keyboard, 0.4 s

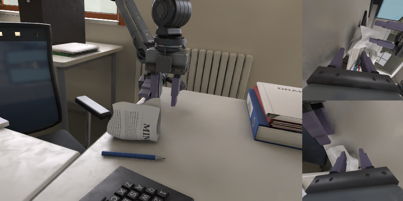R 48 202 538, 2 100 0, 96 -2 -27, 40. L -1 246 619, -25 31 -92, -8 -95 -30, 51. Base. Camera 291, 3 36 93, 100 -7 0

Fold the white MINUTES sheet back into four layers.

R> a9 f1 w14 q5 x3
